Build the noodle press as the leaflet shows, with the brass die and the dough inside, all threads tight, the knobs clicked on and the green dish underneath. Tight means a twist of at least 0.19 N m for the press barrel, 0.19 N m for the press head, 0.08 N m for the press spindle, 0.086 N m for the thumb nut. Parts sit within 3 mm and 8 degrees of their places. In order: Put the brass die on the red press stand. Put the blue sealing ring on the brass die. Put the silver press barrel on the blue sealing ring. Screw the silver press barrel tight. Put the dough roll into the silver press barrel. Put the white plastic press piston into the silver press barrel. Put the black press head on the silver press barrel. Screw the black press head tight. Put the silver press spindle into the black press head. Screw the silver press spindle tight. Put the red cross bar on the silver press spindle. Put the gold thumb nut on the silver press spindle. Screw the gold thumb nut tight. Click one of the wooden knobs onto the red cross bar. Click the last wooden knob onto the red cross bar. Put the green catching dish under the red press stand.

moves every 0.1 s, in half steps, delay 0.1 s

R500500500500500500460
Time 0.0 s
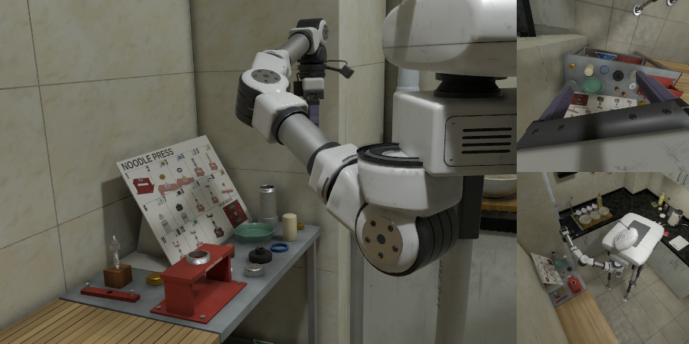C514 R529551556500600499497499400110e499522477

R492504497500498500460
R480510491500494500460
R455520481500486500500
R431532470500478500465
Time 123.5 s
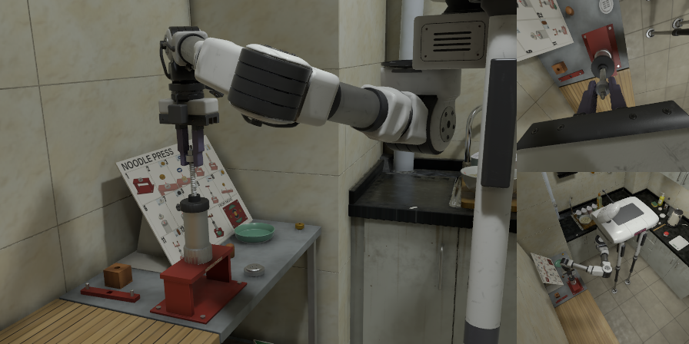C514 R463556495500600500583500445021e502513414

R503500499500612500500
R503500499497612501500e500498500
R501500498497614501500e502492501
R501500498500614500500
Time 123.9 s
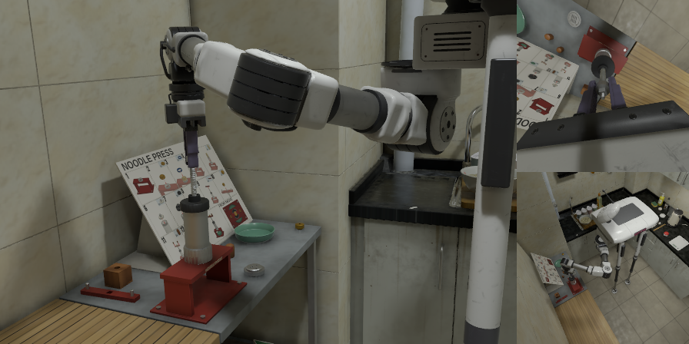C514 R463556495500600500518500402021e501513414

R501500498498614499500e497506501
R503500499498614499500e500498500
R503500499500606500500
R501500498499568502500
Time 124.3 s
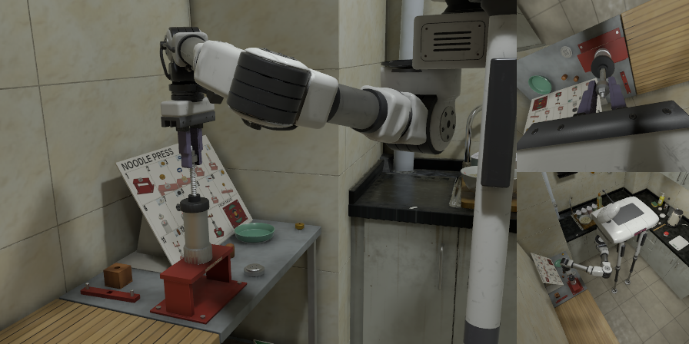C514 R463556495500600500440500420021e501513414

hold
R501500498500504500500
hold
hold
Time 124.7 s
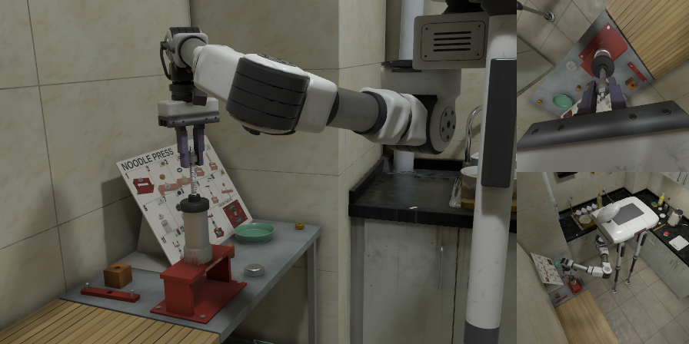C514 R463556495500600500419500442021e501515414

R501500498500498500510
R501500498500498500509
hold
hold
R500500500500492500500
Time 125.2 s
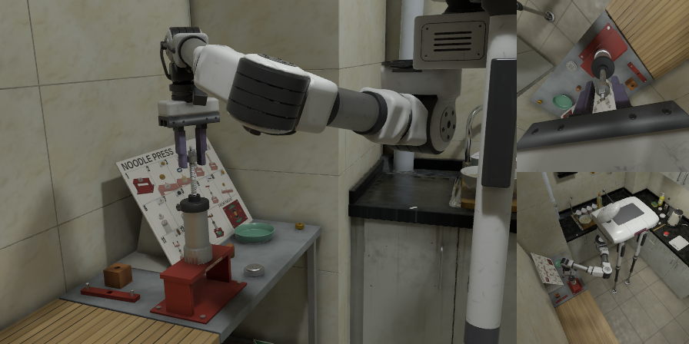C514 R464556494500600500419500441030e501515414

R499500502500456500500
R500500500500414500500
R500500500500392500500e514458500
R502500501500388500500
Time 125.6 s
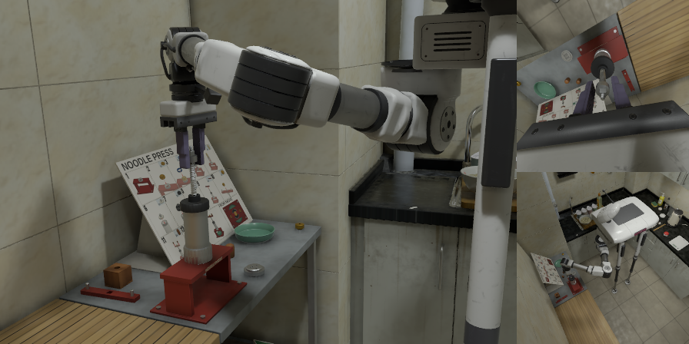C514 R464557494500600500449500414030e502513414

R500498500500386500500
R500498500503386499500
R500500500503386499500e507484500
R500500500500388500500e503494499
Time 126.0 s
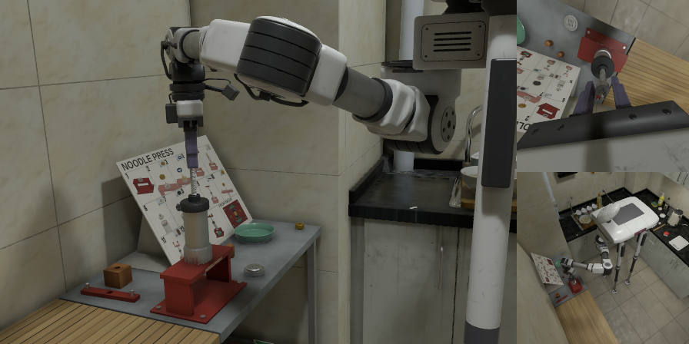C514 R464556495500600500528500404030e505504415

R500500500500388500500e502494501
R500500500500386500500e500500500
R500500500502386501500
R500500500502388501500e498504499
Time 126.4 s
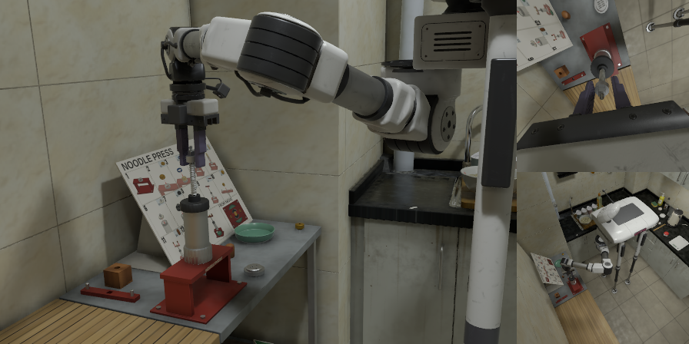C514 R464556495500600500589500454030e505503415

R500500500500388500500
R500502500501386498500e497504501
R500500500502386501500e500504500
R500500500502386501500e497512498
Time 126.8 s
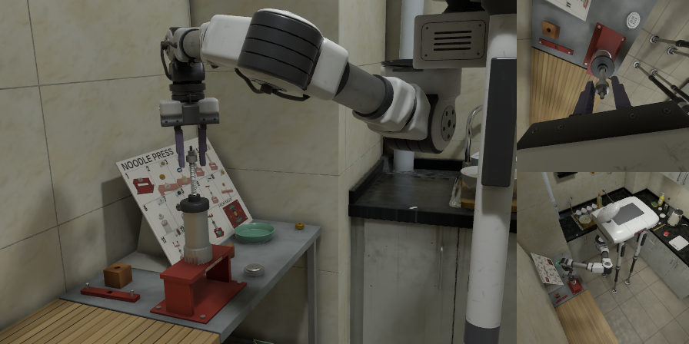C514 R464557495500600500594500533030e505502415

R500498500500388500500e500500500
R500500500501388498500e502494501
R500500500500386500500e500500500
R500500500502386501500
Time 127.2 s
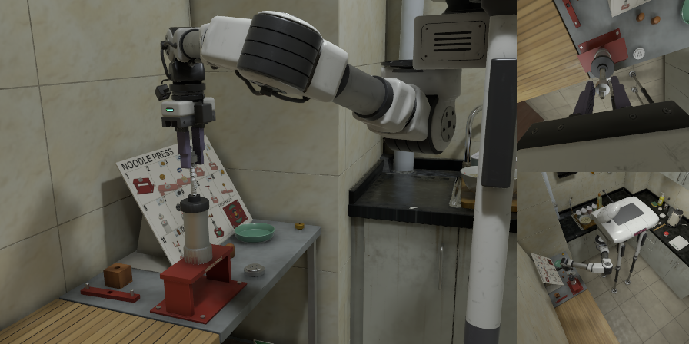C514 R464556495500600500542500591030e505503415

R500500500502388501500e498506499
R500500500500388500500e500500500
R499500502501386498500e497504501
R500500500500394500500e500500500
